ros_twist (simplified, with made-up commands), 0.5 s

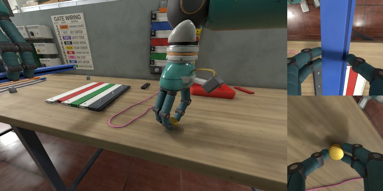R 424 -78 888, 1 0 -100, -57 82 0, 20, tips 0 -19 145, 12 19 146, -12 18 146. L 417 276 1016, 0 -2 -100, 29 96 -2, 42, tips 0 30 145, 12 -30 146, -12 -30 146. Base. Head 0 24. Camera 200 0 1056, 91 0 -41, 0 -100 0

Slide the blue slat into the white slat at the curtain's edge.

right_twist: {linear: {x: 0.000, y: 0.000, z: -0.001}, angular: {x: 0.00, y: 0.00, z: 0.00}}
right_gripper: {position: 0.030}
right_thumb: {thumb_x: 0.000, thumb_y: -0.031, thumb_z: 0.007}
right_index: {index_x: 0.000, index_y: 0.025, index_z: 0.004}
right_middle: {middle_x: 0.000, middle_y: 0.026, middle_z: 0.004}
left_twist: {linear: {x: 0.000, y: 0.000, z: 0.000}, angular: {x: 0.00, y: 0.00, z: 0.00}}
left_gripper: {position: 0.028}
left_thumb: {thumb_x: 0.000, thumb_y: 0.000, thumb_z: 0.000}
left_index: {index_x: 0.000, index_y: 0.000, index_z: 0.000}
left_middle: {middle_x: 0.000, middle_y: 0.000, middle_z: 0.000}
cmd_vel: {linear: {x: 0.000, y: 0.000}, angular: {z: 0.000}}
head: {pan: 0.00, tilt: 0.00}
